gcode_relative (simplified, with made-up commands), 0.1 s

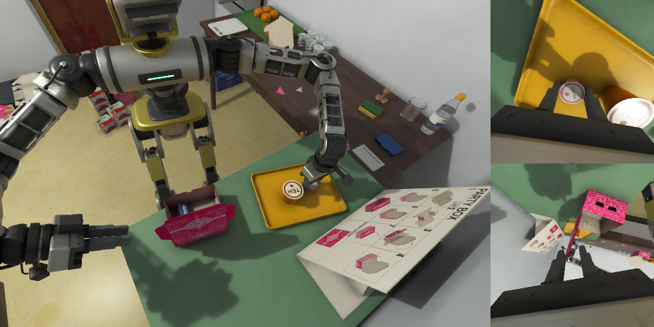R 506 -159 1046, 3 87 -50, -86 -24 -46, 27. L 450 391 870, 0 0 -100, 18 -98 0, 45. Base. Camera 735 -5 1570, -51 25 -82, 34 94 7

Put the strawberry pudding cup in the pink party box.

T2 G91 G1 X0.0 Y0.0 Z0.0 A0.0 B0.0 C0.0 S41.9
